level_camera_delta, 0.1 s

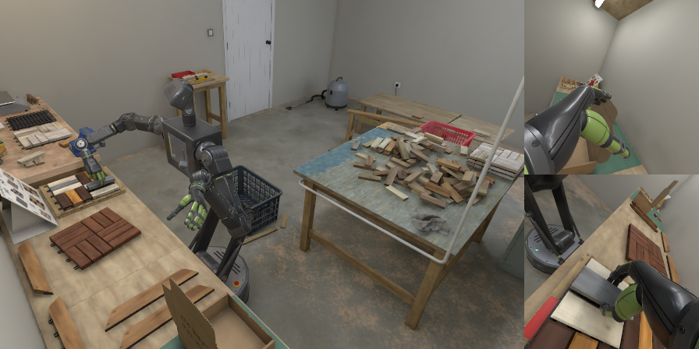R -910 1052 1573, 0 100 -1, 69 0 -73, 42, tips 15 18 124, 24 75 126, 7 75 125, -10 43 56, -22 41 51. L -264 712 838, -53 34 -77, -70 35 63, 96, tips 15 12 123, 21 -106 124, 4 -106 125, -13 -107 122, -28 -104 102. Base. Camera 1126, 1 54 84, 100 -1 0

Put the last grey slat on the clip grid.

R500503499501500500485t501519496i499490498m500491498r500500500l501499500 L500500499500500500500t500500500i500500500m500500500l500500500
